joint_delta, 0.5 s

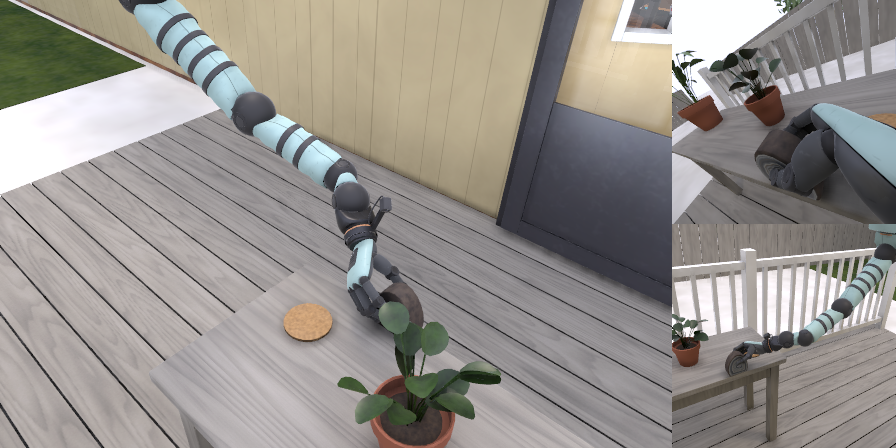R joints -8 49 31 39 -16 77, 806 -53 64, 86 11 -50, 13 -99 0, 33, tips 15 24 124, 23 72 125, 5 72 125, -13 70 122, -32 68 109. Torso joints 14. Camera 1177 -628 764, -54 58 -61, 73 68 1

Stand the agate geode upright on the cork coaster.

R499494532505480483484t505540483i498476493m500486496r501492498l500498500
